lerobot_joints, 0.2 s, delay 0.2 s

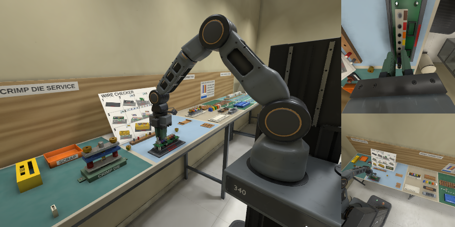R joints 78 33 103 -1 44 85, 157 -452 72, -1 -1 -100, -30 95 -1, 17. Torso joints 467. Base. Camera 572 111 366, -63 -74 -26, -76 65 -3
{"j1.pos": 77.7, "j2.pos": 32.6, "j3.pos": 103.0, "j4.pos": -0.7, "j5.pos": 43.8, "j6.pos": 85.4, "grip.pos": 18, "t1.pos": 467.3, "forward.pos": 0.0, "left.pos": 0.0, "turn_left.pos": 0.0}

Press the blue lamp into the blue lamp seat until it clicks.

{"j1.pos": 82.2, "j2.pos": 36.0, "j3.pos": 92.8, "j4.pos": -0.5, "j5.pos": 50.5, "j6.pos": 80.8, "grip.pos": 18, "t1.pos": 467.3, "forward.pos": 0.1, "left.pos": 0.0, "turn_left.pos": 0.0}
